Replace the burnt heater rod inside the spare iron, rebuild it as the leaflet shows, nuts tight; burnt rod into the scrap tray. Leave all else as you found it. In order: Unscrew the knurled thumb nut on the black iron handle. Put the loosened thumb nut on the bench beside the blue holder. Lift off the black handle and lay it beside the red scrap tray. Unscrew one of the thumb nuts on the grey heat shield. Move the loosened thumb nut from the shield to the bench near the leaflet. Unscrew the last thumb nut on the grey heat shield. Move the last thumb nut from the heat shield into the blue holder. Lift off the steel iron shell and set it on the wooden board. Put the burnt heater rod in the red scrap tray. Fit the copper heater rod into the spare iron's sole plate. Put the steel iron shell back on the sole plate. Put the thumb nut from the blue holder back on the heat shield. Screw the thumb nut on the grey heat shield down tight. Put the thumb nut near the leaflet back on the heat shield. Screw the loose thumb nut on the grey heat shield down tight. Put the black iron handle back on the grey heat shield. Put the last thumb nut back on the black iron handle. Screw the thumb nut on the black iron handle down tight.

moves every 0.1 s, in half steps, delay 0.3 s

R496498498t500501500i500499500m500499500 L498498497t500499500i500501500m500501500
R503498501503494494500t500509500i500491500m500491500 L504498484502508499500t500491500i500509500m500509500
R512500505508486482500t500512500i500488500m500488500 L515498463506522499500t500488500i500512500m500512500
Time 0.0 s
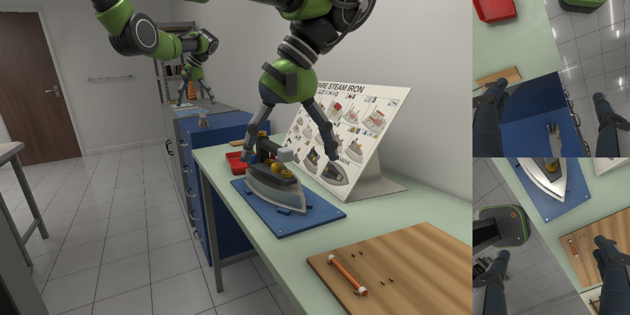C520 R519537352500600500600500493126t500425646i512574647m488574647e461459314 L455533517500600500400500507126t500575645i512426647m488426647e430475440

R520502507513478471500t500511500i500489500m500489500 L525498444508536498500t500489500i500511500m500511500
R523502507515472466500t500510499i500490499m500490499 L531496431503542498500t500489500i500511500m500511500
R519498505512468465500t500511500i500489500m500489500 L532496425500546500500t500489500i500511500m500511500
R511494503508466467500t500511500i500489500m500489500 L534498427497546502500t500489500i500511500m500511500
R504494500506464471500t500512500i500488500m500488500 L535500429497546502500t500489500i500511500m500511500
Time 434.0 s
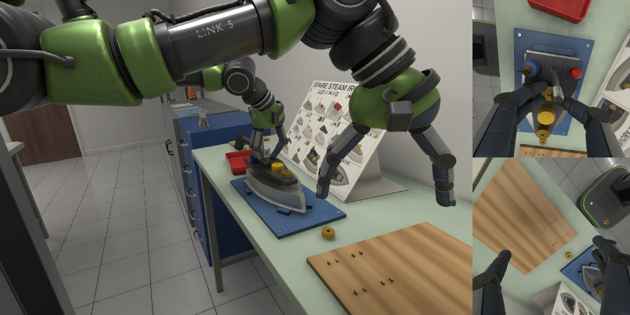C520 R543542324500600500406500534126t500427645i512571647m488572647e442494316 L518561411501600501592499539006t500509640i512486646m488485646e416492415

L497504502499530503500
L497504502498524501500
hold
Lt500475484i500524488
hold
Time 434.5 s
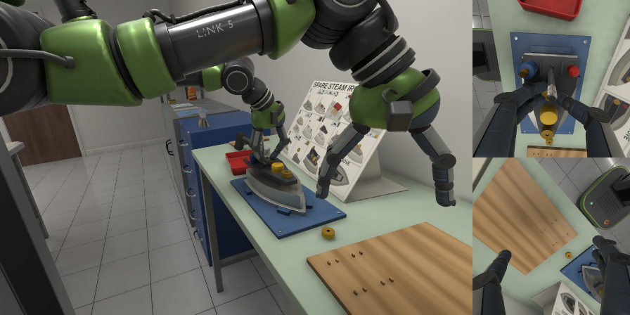C520 R543542324500600500406500534126t500427645i512571647m488572647e442494316 L518561411501600501596499528007t500509641i512486646m488485646e416492416

hold
L498504501499488503500t500474483i500522489
L497504502501474502500
L497502502500476500500t500474484i500524487
hold
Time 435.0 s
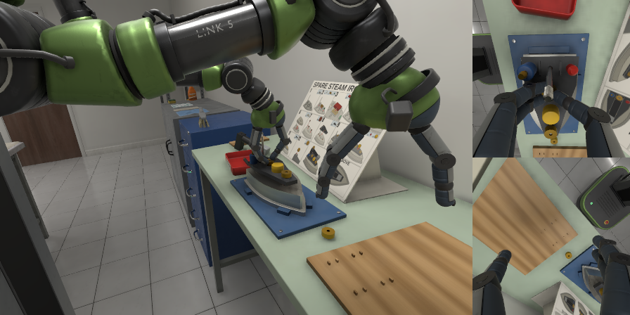C520 R543542324500600500406500534126t500427645i512571647m488572647e442494316 L518561411501600500597499524006t500510641i512487645m488485646e415492416

hold
hold
hold
L498498501500500500500
hold
hold
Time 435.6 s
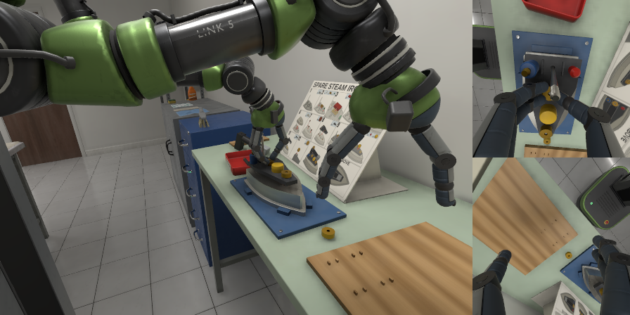C520 R543542324500600500406500534126t500427645i512571647m488572647e442494316 L518561411501600500594499534007t500510642i512487645m488485646e416492416

hold
L498498501500500500500
hold
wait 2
Rt500501500m500499500
Rt500510500i500491500m500490500 Lt500479487i500520490m500522489
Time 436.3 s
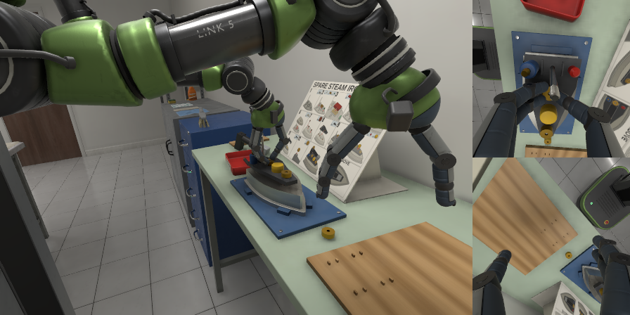C520 R543542324500600500406500534126t500427645i512571647m488572647e442494316 L518561411501600501595499533007t500510642i512487645m488485646e415492416

Rt500512500i500489500m500488500 Lt500496497i500504497m500507496
Rt500512500i500489500m500489500 Lt500516503i500487501m500489500
Rt500512500i500490499m500489500 Lt500522504i500482502m500484501
Rt500512500i500490500m500488500 Lt500525504i500479502m500482501
Rt500512500i500489500m500488500 Lt500513502i500489501m500489501
Rt500512500i500488500m500489500 Lt500503500i500496500m500496500
Rt500512500i500489500m500488500
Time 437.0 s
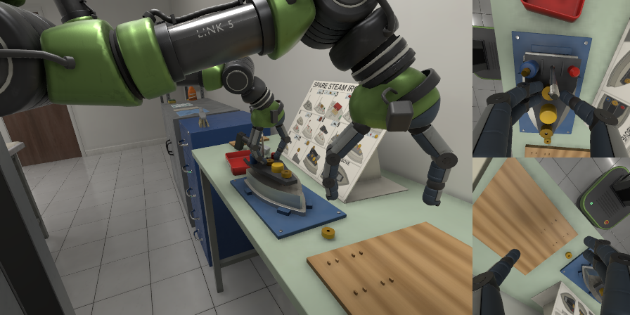C520 R543542324500600500406500534091t500446646i512555647m488553647e442494316 L518561411501600501594499533040t500529645i512473647m488472646e416492416

Rt500512500i500489500m500488500 Lm500501500
Rt500512500i500488500m500488500 Lt500499500
Rt500512500i500488500m500488500
Rt500505500i500488500m500490500
Rt500505500i500495500m500495500
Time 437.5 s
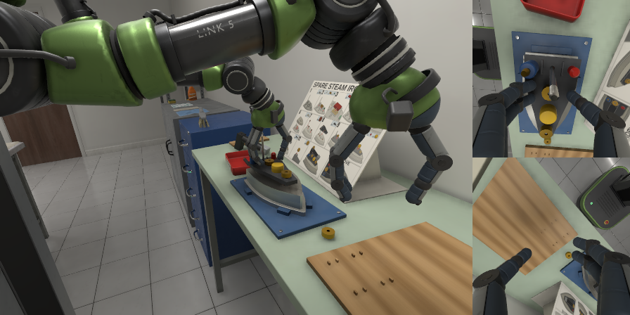C520 R543542324500600500406500534060t500462646i512540647m488538647e441494316 L518561411501600501594499533047t500533645i512468647m488468646e415492416

Rt500501500m500499500
Rt500509498i500495499m500494499
Rt500501500i500499500m500499500
Rt500509497i500492498m500492498
Rt500498501i500499500m500501500
hold
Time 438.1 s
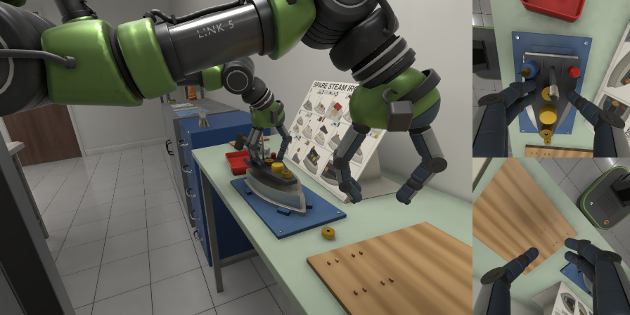C520 R543542324500600500406500534038t500472645i512528647m488527647e441494316 L518561411501600501594499533046t500532645i512468647m488469646e415492416

hold
hold
Rt500499500
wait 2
L497498499500498500500
L497498502498496501500
L497490502498494501500
L497478502
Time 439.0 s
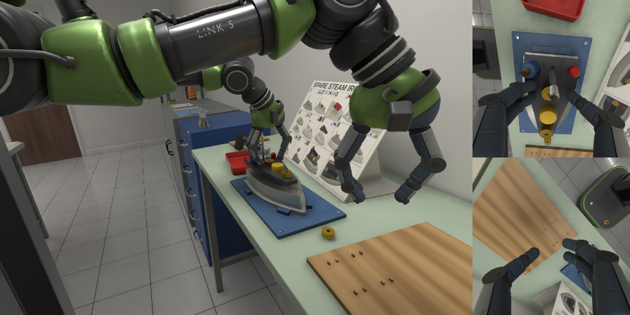C520 R543542324500600500406500534036t500473646i512525646m488526646e441494316 L518561411501600501594499533046t500532645i512468647m488469646e415492416

L498452501501496502500
L498420501502496503500
L497396511505492504500
L496386528506486506500
L492406561507482508500
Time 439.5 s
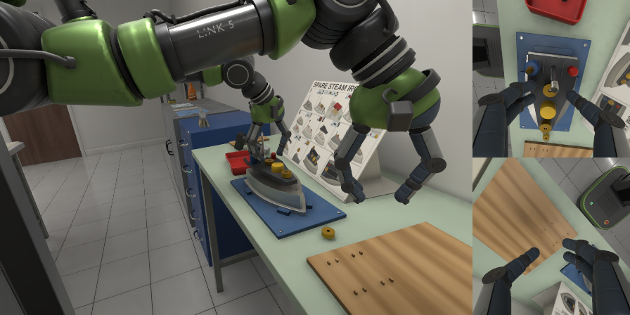C520 R543542324500600500406500534036t500473646i512525646m488526646e441494316 L517556411500600500593500536046t500532645i512468647m488469646e415492416

L489438595508482509500
L487470619508482509500
L486488634508482509500
L483496637510482508500
L483498637509484507500
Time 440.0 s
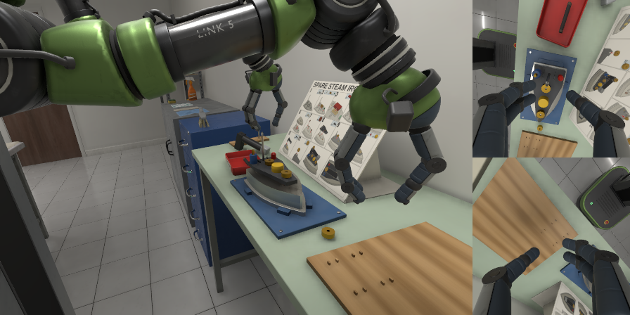C520 R543542324500600500406500534036t500473646i512525646m488526646e441494316 L516538422495600504589502545046t500532645i512468647m488469646e417492417

L483500637510484506500
L483498637510484506500
L483498637510484506500
L485498636510484506500
L485500636510484506500
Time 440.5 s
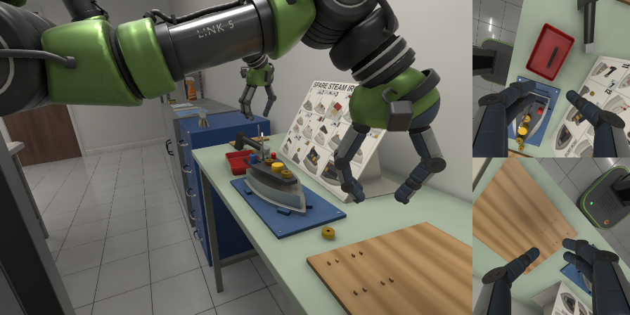C520 R543542324500600500406500534036t500473646i512525646m488526646e441494316 L513537450489599509583504556046t500532645i512468647m488469646e419491422

L485498636510484506500
L483508633511482507500
L485524627513482506500
L487554600513482506500
L491584563512482505500
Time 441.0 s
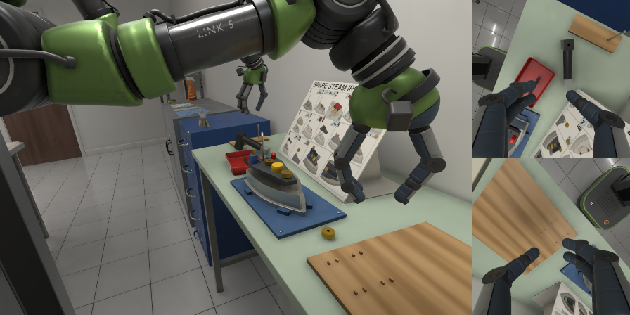C520 R543542324500600500406500534036t500473646i512525646m488526646e441494316 L511537479484598513576504565046t500532645i512468647m488469646e425489429

L495598531511486503500
L496592509508488502500
L497574499508492502500
L498554497505494501500
L498536497
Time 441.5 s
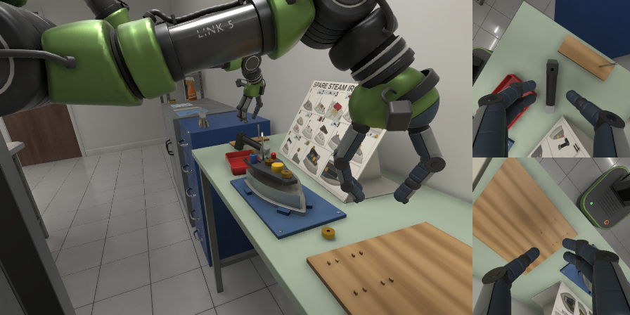C520 R543542324500600500406500534036t500473646i512525646m488526646e441494316 L509553496477596518566502575046t500532645i512468647m488469646e432484436

hold
hold
hold
hold
hold
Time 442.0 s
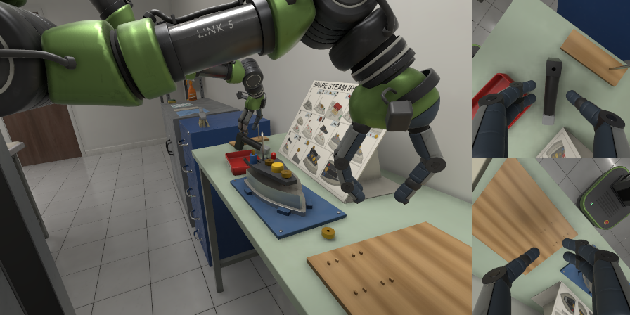C520 R543542324500600500406500534036t500473646i512525646m488526646e441494316 L508561495476595520564500577046t500532645i512468647m488469646e435483437

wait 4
R499498498
hold
hold
hold
L501526502
L501552502502500499500
R497500499 L499562503
L497556499
L499540498
L497528499
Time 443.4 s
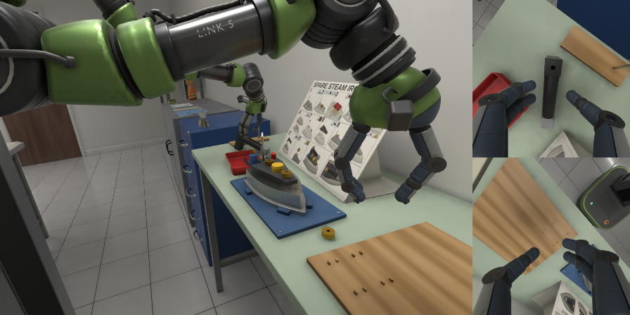C520 R543542324500600500406500534036t500473646i512525646m488526646e441494316 L509567496476595520564500577046t500532645i512468647m488469646e438481438

hold
L497506499
hold
hold
hold
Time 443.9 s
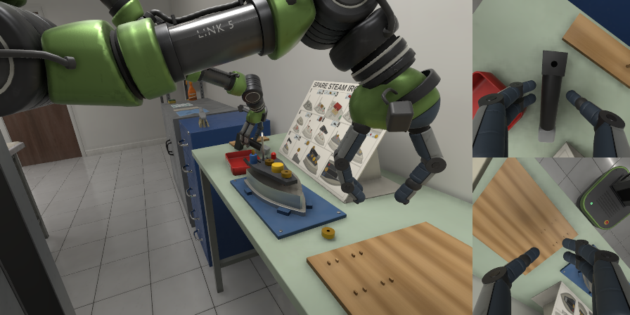C520 R543542324500600500406500534036t500473646i512525646m488526646e441494316 L509573496476595521564500577046t500532645i512468647m488469646e442479440

Lt500496500i500504500m500504500
Lt500488500i500512500m500512500
Li500512500
Lt500489500i500512500m500512500
Lt500495499i500504499m500504499
Lt500488495i500509497m500509497
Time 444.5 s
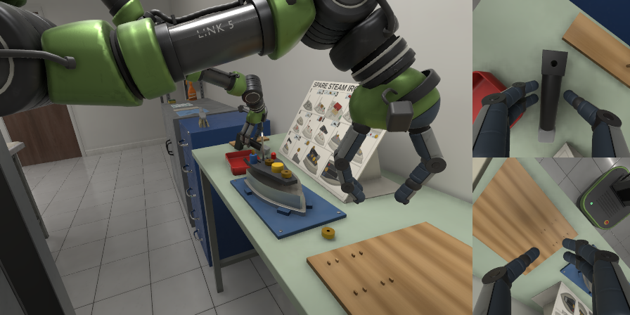C520 R543542324500600500406500534036t500473646i512525646m488526646e441494316 L509574496476595521564500577033t500525645i512475647m488475647e442478440

Lt500480491i500515494m500515494
Lt500479490i500516493m500516493
L497496499t500478490i500519493m500519493
Lt500479491
hold
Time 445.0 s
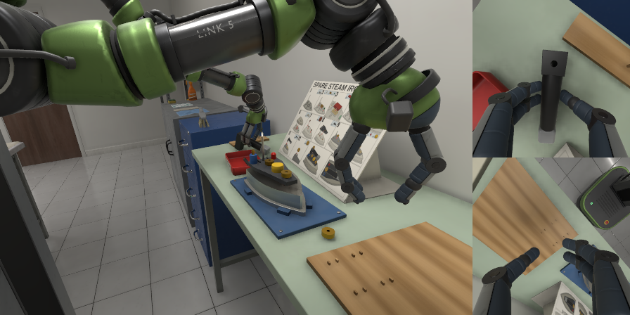C520 R543542324500600500406500534036t500473646i512525646m488526646e441494316 L509574496476595521564500577023t500519644i512479647m488479646e442478440

hold
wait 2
L499490498
L499480498
L499466498
L497450499
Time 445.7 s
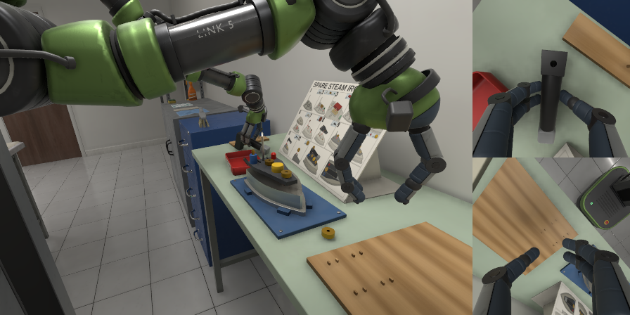C520 R543542324500600500406500534036t500473646i512525646m488526646e441494316 L509573496476595521564500577022t500519644i512479646m488479646e441479440

L497424499
L497396499
L497378499
L497368495
L498370485497502499500
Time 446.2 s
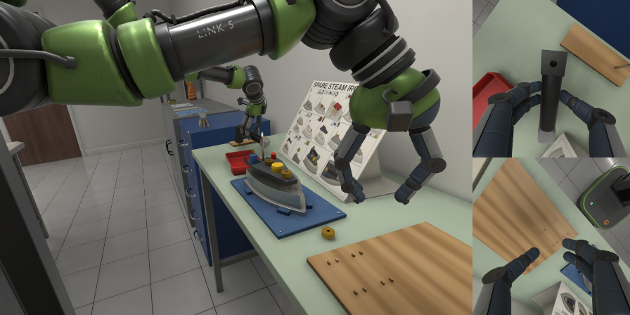C520 R543542324500600500406500534036t500473646i512525646m488526646e441494316 L509564496476595521564499577022t500519644i512479646m488479646e437482438

L500378465493506500500
L504408432487512498500
L508438403483516494500
L509460381479520492500
L508470372478522490500
